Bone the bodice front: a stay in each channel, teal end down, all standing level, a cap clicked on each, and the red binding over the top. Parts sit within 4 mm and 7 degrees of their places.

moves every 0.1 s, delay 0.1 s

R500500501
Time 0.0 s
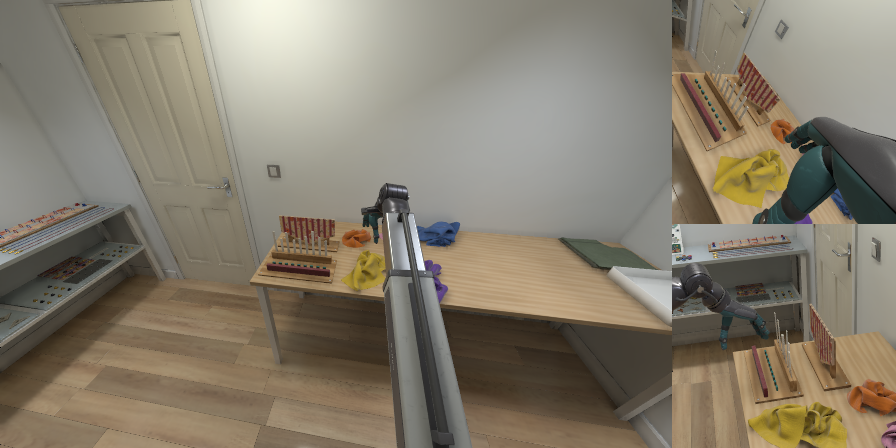C531 R531626437500600500478500598093t515490622i521603619m504605623r487605619l472601598e540584387

Rm500499500
Ri498500500m500485501r500493502l500498501
Ri496500500m500461494r500464501l501481507
Ri495500500m501443477r501442485l504457503
Rm502450466r503441464l509441481
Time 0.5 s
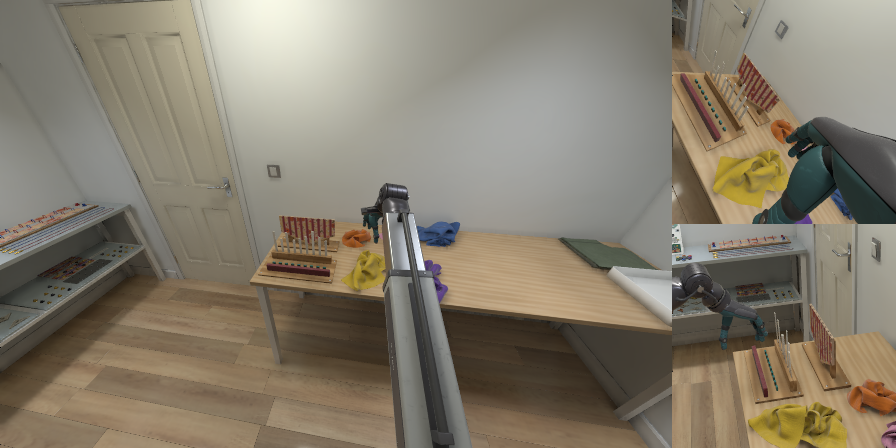C531 R531626437500600500478500598079t515490622i517603619m504564616r487568620l473580605e540584387

Rm502472471r504464462l509453467
Rm501490485r503485473
Rm501498494r501498490l503494489
Rr500499495l502499498
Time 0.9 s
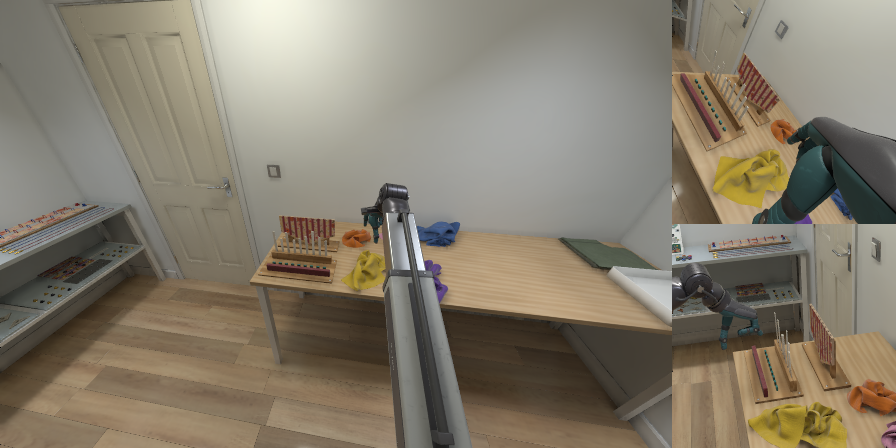C531 R531626437500600500478500598065t515490622i516603619m506537588r491532581l481533574e540584387

R500498500l501499498
R500492500r500499497l501500496e500491500
R500484501l501500497e500483500
R501477501e500477501
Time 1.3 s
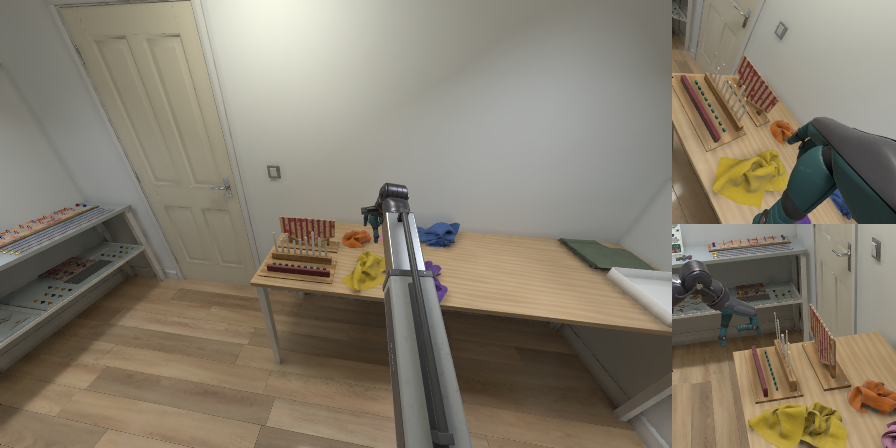C531 R531617435500600500477500597065t515490622i516603619m507537587r491532578l481532571e540575386

R501474501e500474500
R500475501e500475501
R500477501e500478501
R500480501e499479500
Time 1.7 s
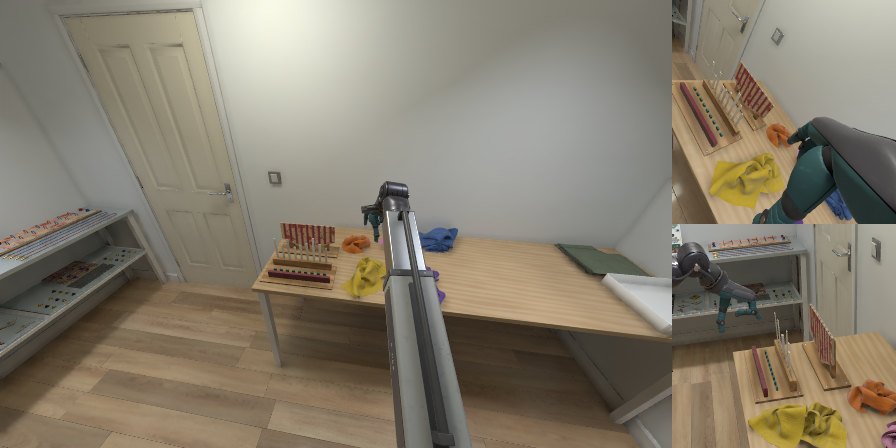C531 R533620436500600500477500597065t515490622i516603619m507537587r491532578l481532571e542579386

R500482501e499481500
R500486501e500485500
hold
hold
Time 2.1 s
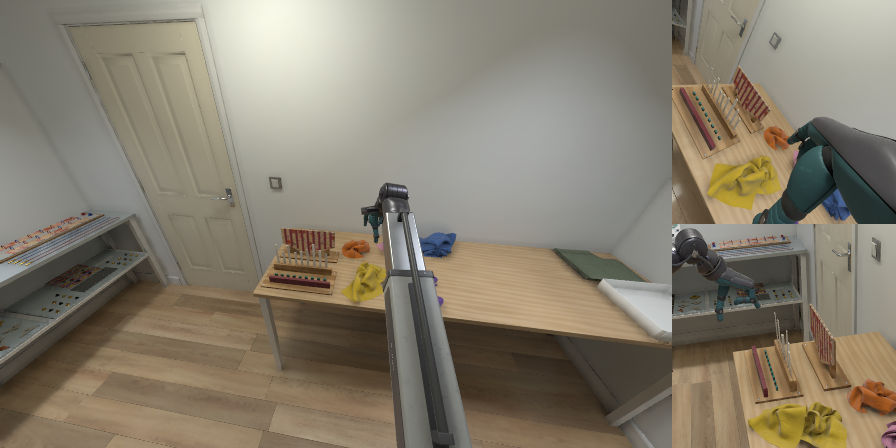C531 R533619434500600500476500597065t515490622i516603619m507537587r491532578l481532571e542577384

hold
hold
hold
R501508494499501500500t500502500i500499500
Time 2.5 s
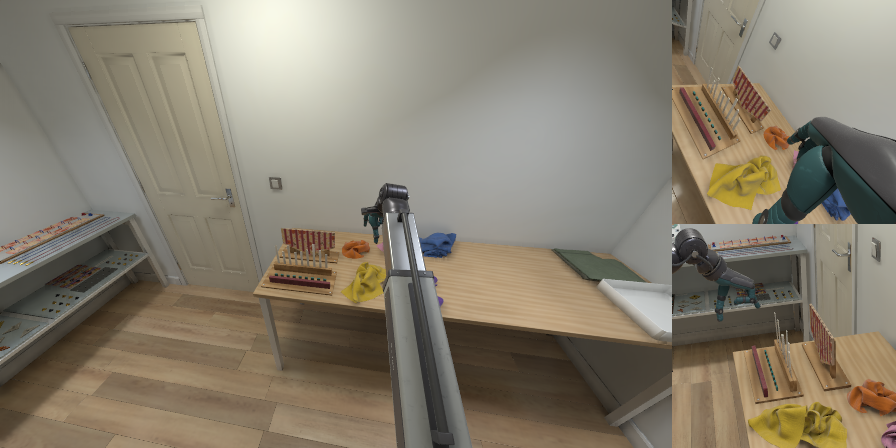C531 R533620434500600500476500597065t515490622i516603619m507537587r491532578l481532571e542578384

R503518486499502500500t500505500i499496501
R504527479498503500500t500508500i499493502
R505534474497504499500t500510500i500491503
R505536473497505499500t500510499i500491501
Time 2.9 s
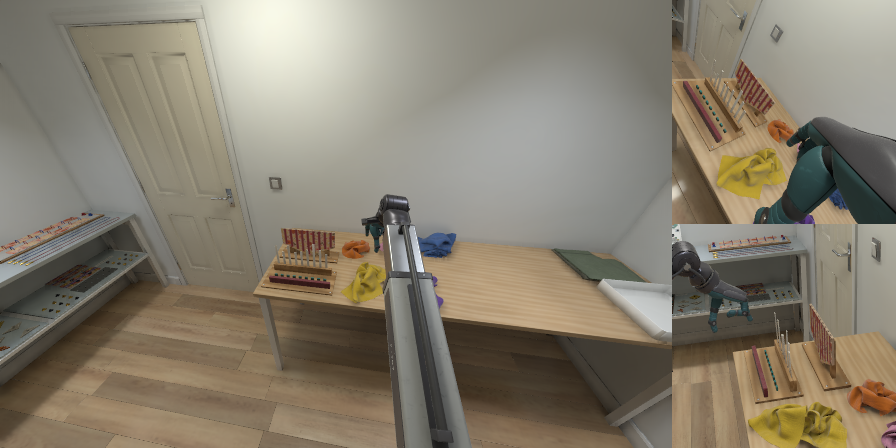C531 R534629426501600498480502598055t515497622i515598620m507537587r491532578l481532571e542584378

R505533475497504500500t500510493i500492497
R504527480498503500500t500511488i500492492
R503518487498502499500t500509487i500491487
R501508494t501509490i501490487
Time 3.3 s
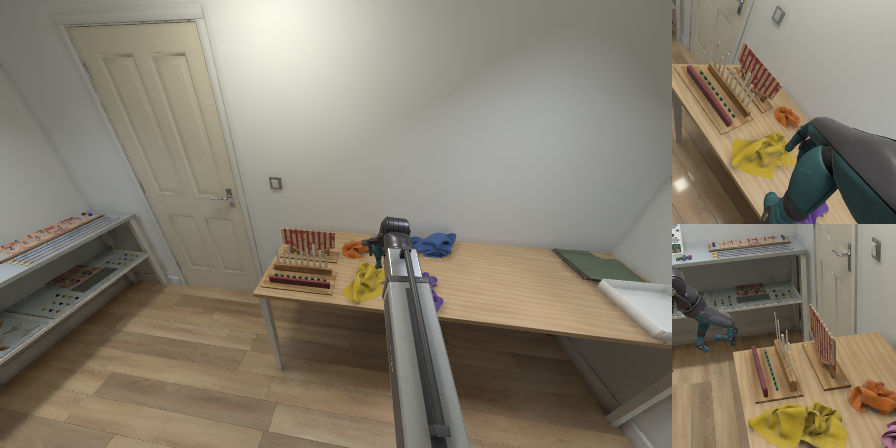C531 R536643415501600494486506599033t515512611i515584614m507537587r491532578l482532571e542597367

R500502499t501509494i501490492
Rt502510496i502490496
Rt501510498i501491499
Rt501511499i501490499
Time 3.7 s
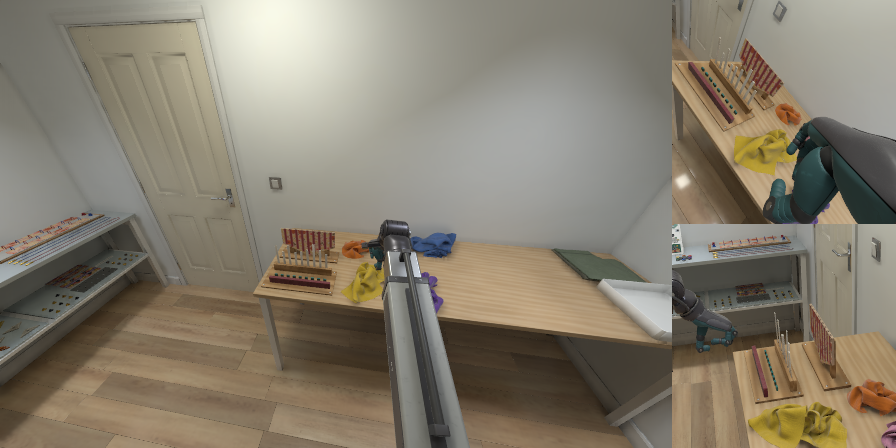C531 R536643415501600494486507599014t517524604i517571605m507537587r491532578l482532571e542597366

Ri500495500
Ri500495500
R501500502t500498499i501495498m500499499r500499499l501500499
Rt500494500i500499500m499500500r500499500l501500500
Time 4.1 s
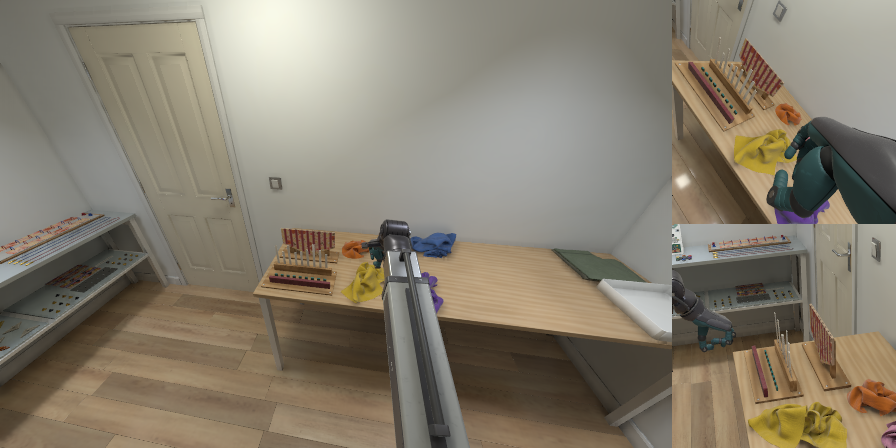C531 R536643415502600494486507599003t518532604i518565605m507537587r491532578l482532571e542597366

Rt500498500i500499500
Rt500501500i500498500
Rt501509497i502491496m500499497r500499497l501500498
Rt500502500i500501500m501500500r500500499l500500501 B501502499
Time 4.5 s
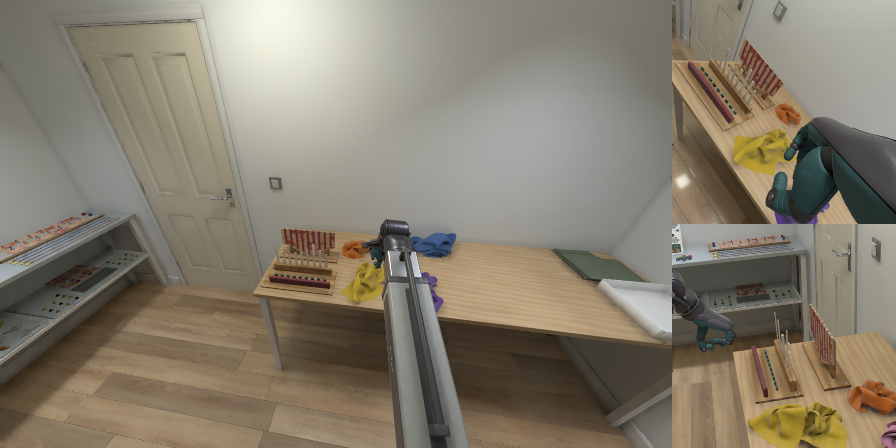C531 R537643415501600494486507599002t518531603i519560604m506536586r491531578l482532570e542597367

Rt499501501m500500501l500500501 B503507497
Rr500501501 B507514493
B511521490
R497501502 B514528486
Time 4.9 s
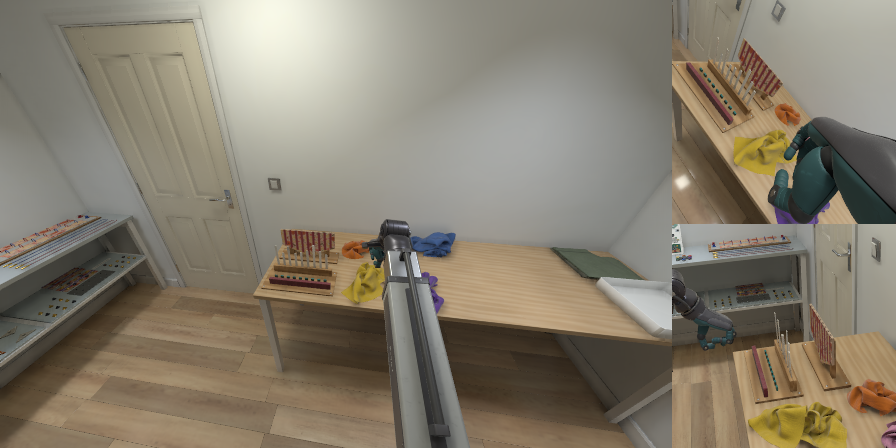C532 R534646416501600494487506599002t517532604i518563604m506536587r492531578l481532571e539600368

Rt501500500 B517535483
B520541480
B524546477
B526550475
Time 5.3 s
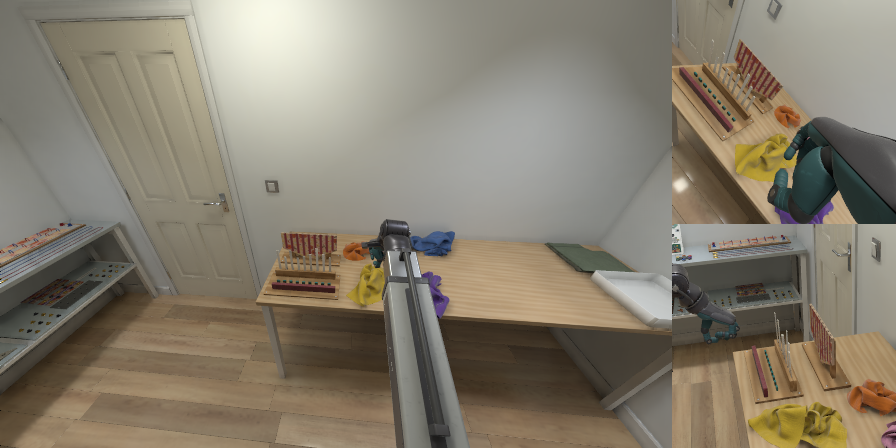C531 R532643420501600494488506599002t518532604i518563604m506536587r492531578l482532571e537597372

B528555474
B529558472
B530559471
B532562469
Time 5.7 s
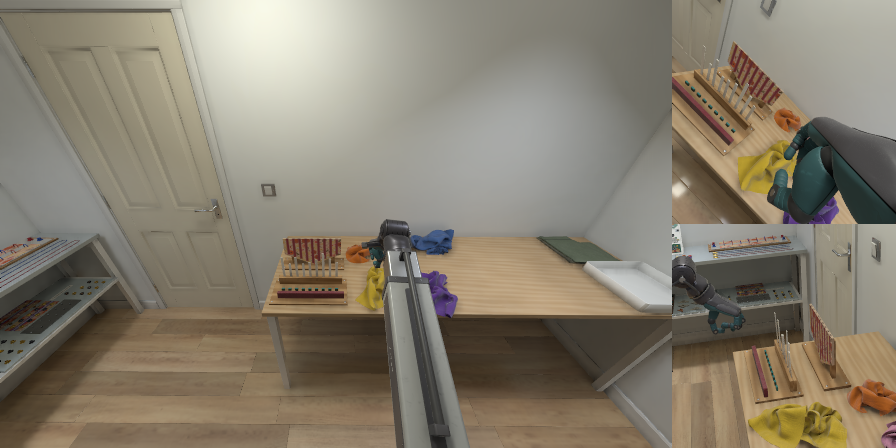C530 R534641417501600494490506599002t518532604i518563604m506536587r492532578l482532571e538596369

B532562469
B532561470
B531560471
B530558472
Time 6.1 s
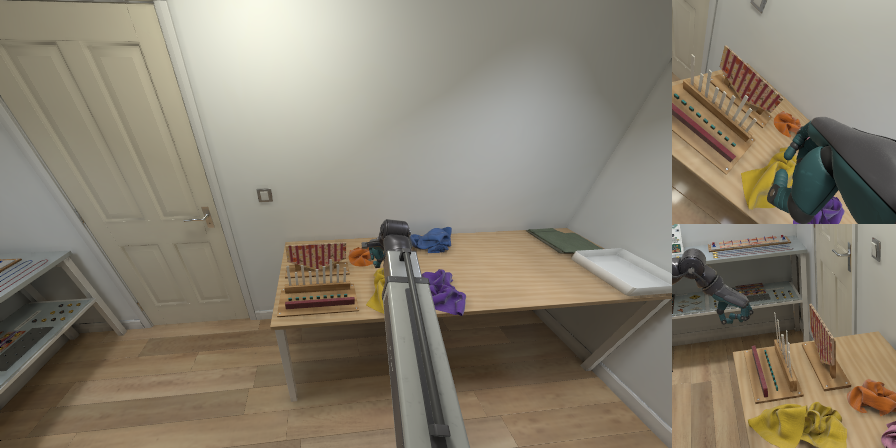C530 R532641419501600494488507599002t518532604i518563604m506536587r492532578l482532571e537595370

B528554473
B526550475
B523545477
B520540480
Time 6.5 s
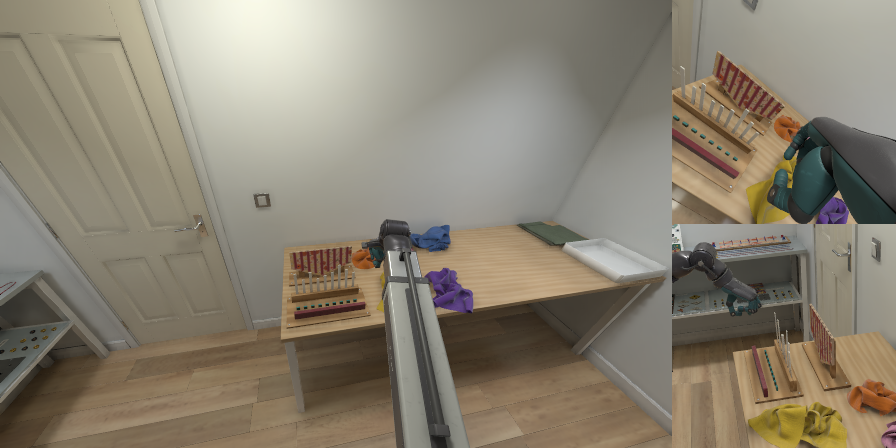C531 R536645417501600494488507599002t518532604i518563604m506536587r492532578l482532571e541599368

B517535483
B514529486
B511521490
B507514493
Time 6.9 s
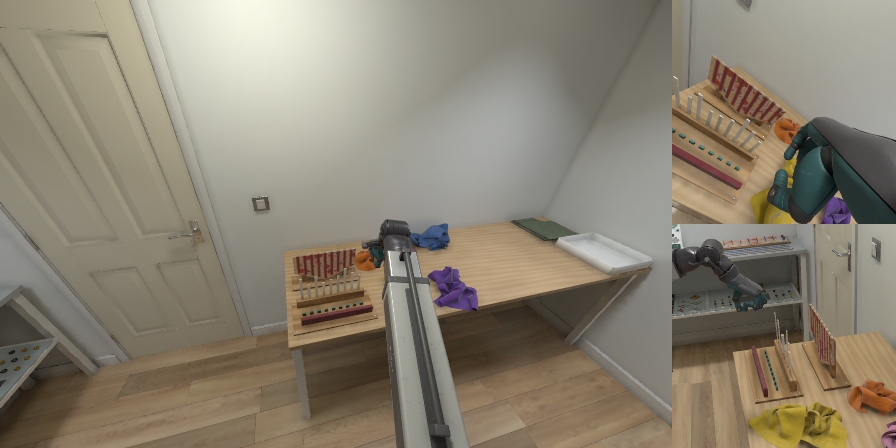C531 R538640418502600494487507599002t518532604i518563604m506536587r492532578l482532571e544594370

B503507497
hold
hold
hold
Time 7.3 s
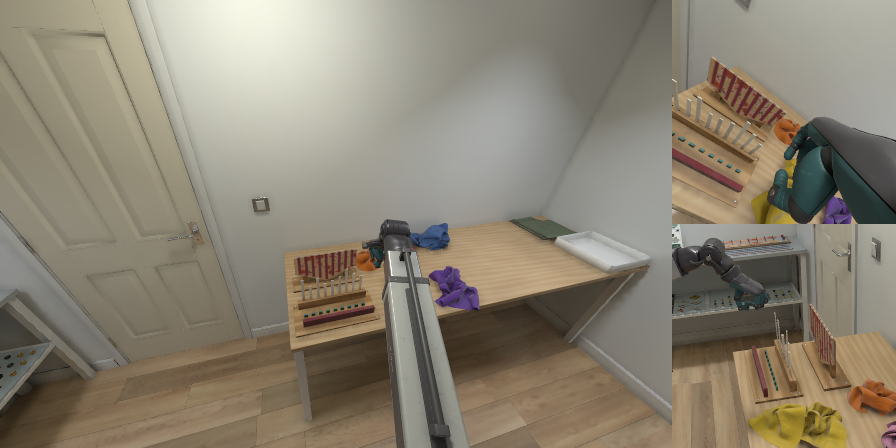C530 R538641418501600494486507599002t518532604i518563604m506536587r492532578l482532571e544595370

hold
R494507507
R487514515
R480520522
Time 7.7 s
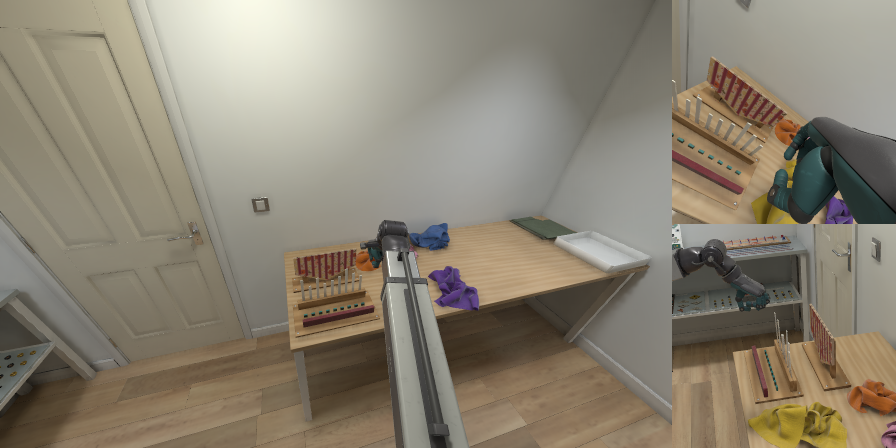C530 R535644421502600493486507599002t518532604i518563604m506536587r492532578l482532571e541598373

R475524527
R473527529
R473527529
R473526528
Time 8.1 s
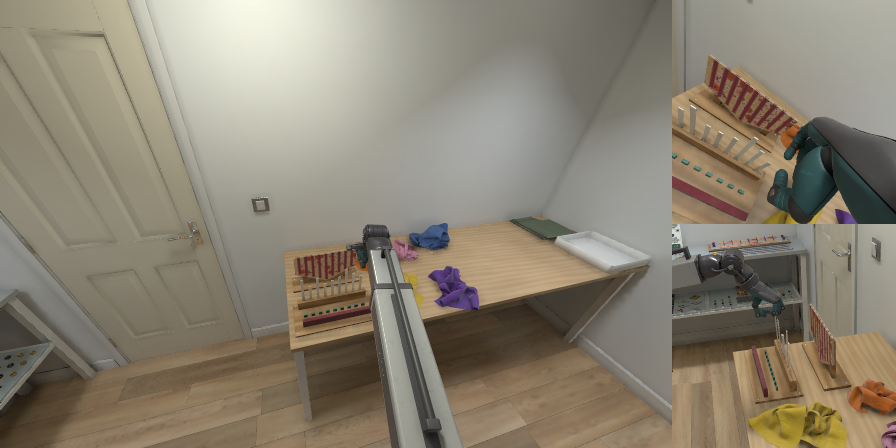C530 R523655433502600493486507599002t518532604i518563604m506536587r492532578l482532571e532606384

R475525527
R482519521
R487513514
R494506506
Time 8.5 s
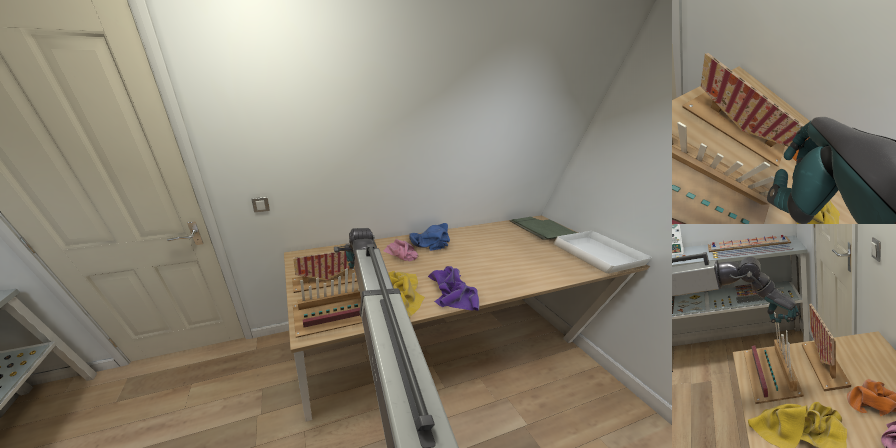C530 R515664441502600493486507599002t518532604i518563604m506536587r492532578l482532571e525612392

R499501502
hold
hold
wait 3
R500508501
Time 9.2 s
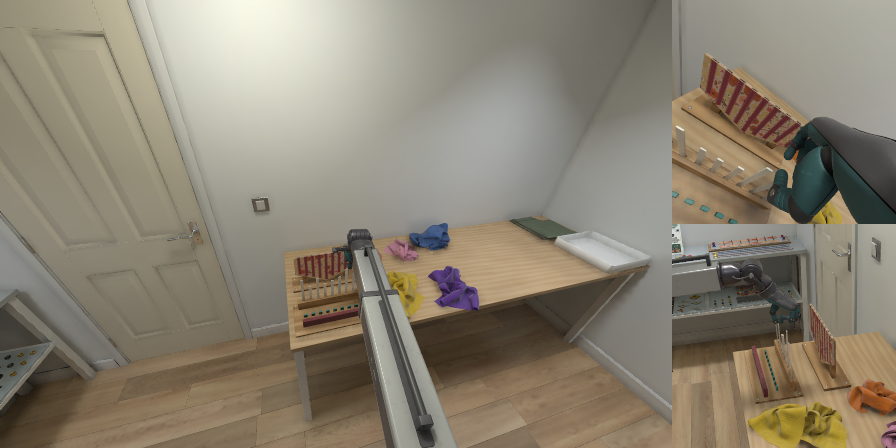C530 R514665442502600494486507599002t518532604i518563604m506536587r492532578l482532571e524614393

R499516501
R499522501
R500525501t500502500i500499500
R500521501t500505500i501496500
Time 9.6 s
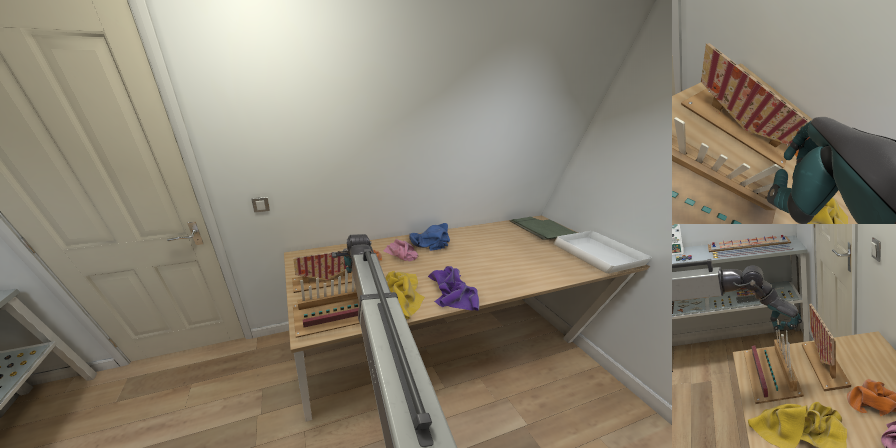C530 R514674442502600493486507599002t518533604i518563604m506536587r492532578l482532571e524621394

R500514501
R500507500i500495499
Ri500495499
Rt499501500i500495499
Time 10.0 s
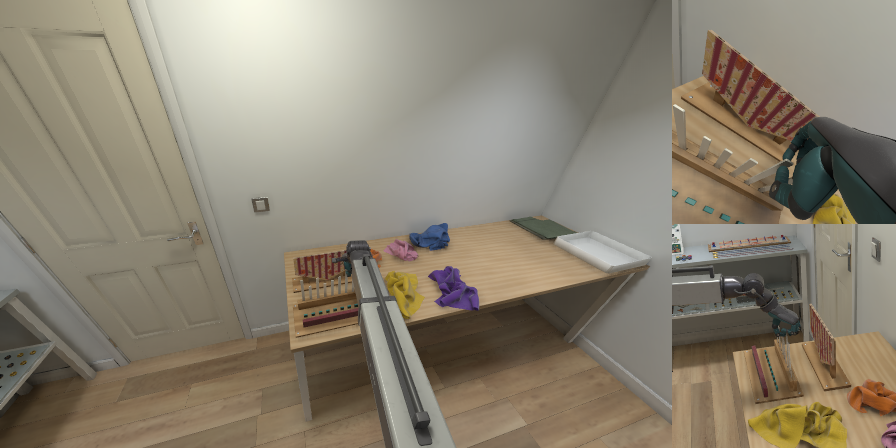C530 R514677442502600494486507599000t518537604i519558604m506536587r492532578l482532571e524625394

R501500501t500502500i501495499
Rt500503500
Rt500503500
Rt501506495i501494495m500500498r500499498l501500499
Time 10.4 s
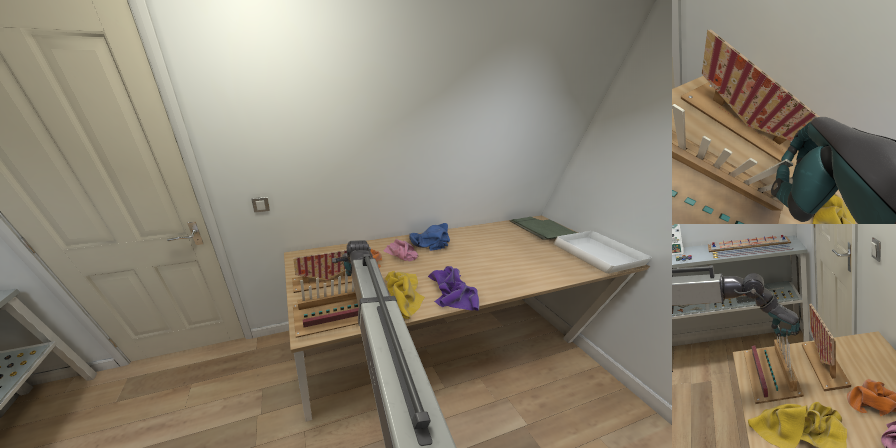C530 R514677442502600494486507599000t517539605i520554603m506536587r492532578l482532571e524625394

Rt502513490i503487490m501498496r500499496l502499497
Rt503518486i504483485m501498496r500499496l502499496
Rt503517487i504485487m500498496r500499496l502499496
R500498501t503518487i504484487m500498496r500499496l502499496
